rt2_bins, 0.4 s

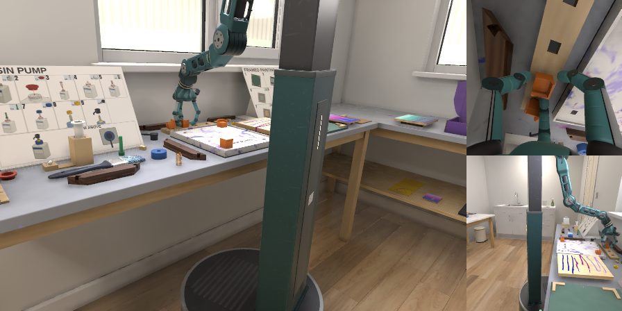R 442 -164 799, 0 0 -100, -87 50 0, 52, tips 0 -34 153, 30 17 153, -30 17 153. Base. Camera -385 896 1086, 46 -83 -31, -87 -49 5

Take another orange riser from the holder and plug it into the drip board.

0 128 128 128 128 128 128 197 128 137 128 120 123 128 136 123 128 128 128 128
